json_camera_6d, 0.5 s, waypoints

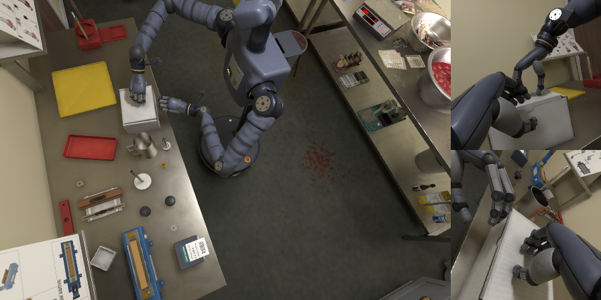R -428 -274 1183, -22 41 89, 8 91 -40, 29, tips 18 24 125, 21 68 125, 4 68 125, -13 69 121, -27 70 109. L -320 -260 1194, -76 -23 61, 60 10 79, 34, tips 15 -22 124, 21 -71 126, 4 -71 125, -13 -73 122, -28 -74 109. Base. Camera 2062, 11 -33 -94
{"right": {"position": [-0.428, -0.274, 1.183], "rotation": [0.974, 0.019, 0.227, 0.076, 0.913, -0.402], "gripper": 0.029, "thumb": [0.018, 0.024, 0.125], "index": [0.021, 0.068, 0.125], "middle": [0.004, 0.068, 0.125], "ring": [-0.013, 0.069, 0.121], "little": [-0.027, 0.070, 0.109]}, "left": {"position": [-0.320, -0.260, 1.194], "rotation": [0.246, -0.967, -0.066, 0.603, 0.099, 0.791], "gripper": 0.034, "thumb": [0.015, -0.022, 0.124], "index": [0.021, -0.071, 0.126], "middle": [0.004, -0.071, 0.125], "ring": [-0.013, -0.073, 0.122], "little": [-0.028, -0.074, 0.109]}, "base": [0.000, 0.000, 0.000]}

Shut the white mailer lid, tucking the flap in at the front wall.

{"right": {"position": [-0.429, -0.268, 1.201], "rotation": [0.974, 0.019, 0.226, 0.076, 0.912, -0.403], "gripper": 0.030, "thumb": [0.017, 0.023, 0.125], "index": [0.021, 0.068, 0.125], "middle": [0.004, 0.067, 0.125], "ring": [-0.013, 0.069, 0.121], "little": [-0.027, 0.071, 0.109]}, "left": {"position": [-0.316, -0.254, 1.185], "rotation": [0.230, -0.970, -0.085, 0.637, 0.083, 0.766], "gripper": 0.034, "thumb": [0.016, -0.021, 0.125], "index": [0.020, -0.072, 0.126], "middle": [0.004, -0.071, 0.125], "ring": [-0.013, -0.072, 0.122], "little": [-0.028, -0.074, 0.109]}, "base": [0.000, 0.000, 0.000]}
